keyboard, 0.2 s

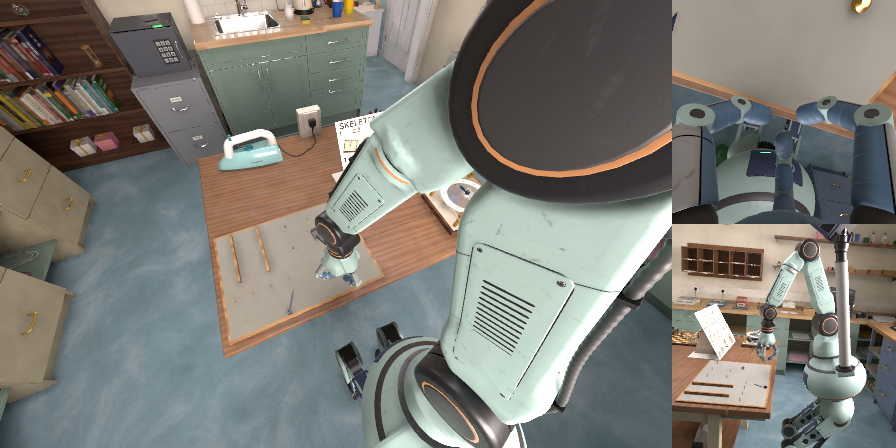R 12 596 247, 1 100 0, 96 -1 27, 27, tips 0 -21 133, 19 11 133, -18 11 133. Base. Head -24 55. Camera 679, 0 82 57, 100 0 0

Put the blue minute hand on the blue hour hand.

> a45 f10 s29 q1
